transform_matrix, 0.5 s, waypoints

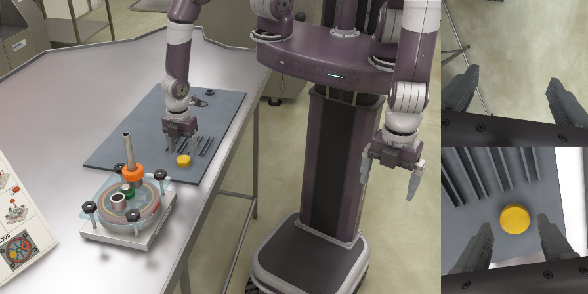R 398 -293 862, -1 0 -100, -23 97 0, 62. L 378 311 993, 0 0 -100, 0 100 0, 94. Base. Camera 1202 484 1630, -65 -51 -56, -60 80 -3
right matrix: -0.974 -0.228 -0.010 0.398 -0.228 0.974 0.002 -0.293 0.009 0.004 -1.000 0.862; gripper: 0.062
left matrix: -1.000 0.000 -0.002 0.378 0.000 1.000 -0.001 0.311 0.002 -0.001 -1.000 0.993; gripper: 0.094
base: 0.000 0.000 0.000

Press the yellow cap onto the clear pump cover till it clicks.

right matrix: -0.974 -0.228 -0.003 0.398 -0.228 0.974 0.000 -0.292 0.003 0.001 -1.000 0.834
left matrix: -1.000 0.000 -0.003 0.377 0.000 1.000 -0.001 0.311 0.003 -0.001 -1.000 0.993
